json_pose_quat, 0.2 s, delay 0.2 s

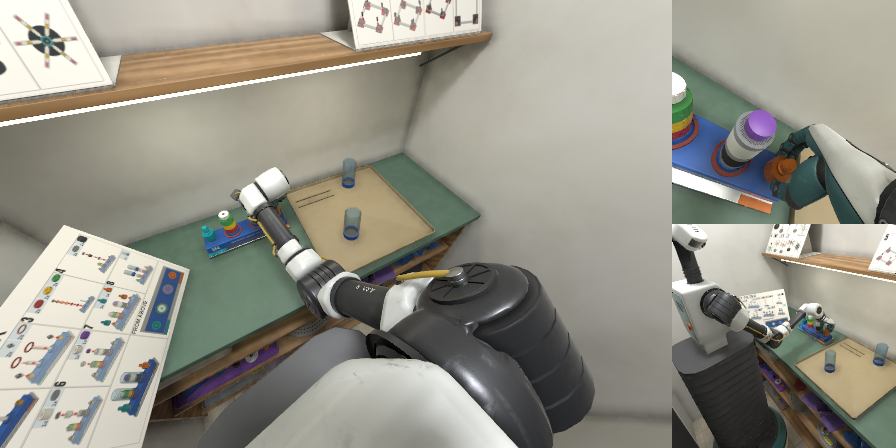R 628 -221 74, -1 1 -100, 95 -31 -1, 27, tips 15 25 124, 24 68 125, 6 67 124, -10 41 57, -22 41 52. Base. Head -38 50. Camera 59 -50 669, 49 -39 -77, -62 -79 1
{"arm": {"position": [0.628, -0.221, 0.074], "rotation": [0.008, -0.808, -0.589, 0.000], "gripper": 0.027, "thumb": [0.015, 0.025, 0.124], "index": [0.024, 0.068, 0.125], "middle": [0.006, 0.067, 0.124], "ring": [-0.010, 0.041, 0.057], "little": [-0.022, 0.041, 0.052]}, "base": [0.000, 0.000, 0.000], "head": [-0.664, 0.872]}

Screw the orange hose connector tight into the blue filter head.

{"arm": {"position": [0.630, -0.221, 0.074], "rotation": [0.003, -0.975, -0.223, 0.000], "gripper": 0.012, "thumb": [0.018, 0.047, 0.117], "index": [0.022, 0.056, 0.122], "middle": [0.006, 0.059, 0.122], "ring": [-0.010, 0.043, 0.056], "little": [-0.021, 0.041, 0.051]}}
